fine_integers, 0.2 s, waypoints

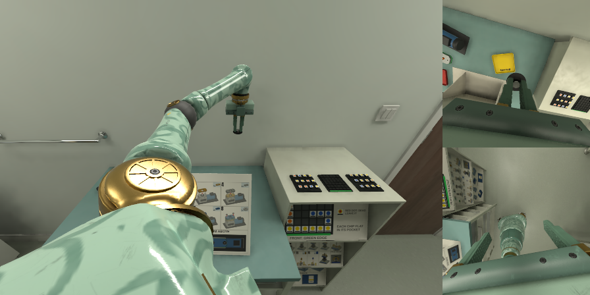R 448 -158 1183, 0 0 -100, 0 -100 0, 110. L 390 656 1188, 0 1 -100, 93 -36 -1, 15. Base. Head 67 33. Camera 67 81 1517, 33 77 -55, 92 -39 0
44845,-15773,118344,31415,1,-70,11000,39027,65620,118793,-25828,-17673,-48,1473,0,0,0,11693,5797

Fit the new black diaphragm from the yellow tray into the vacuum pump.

44825,-15730,118361,31410,1,-61,11000,39001,65667,118770,-25831,-17680,-67,1203,-985,552,125,11689,5798
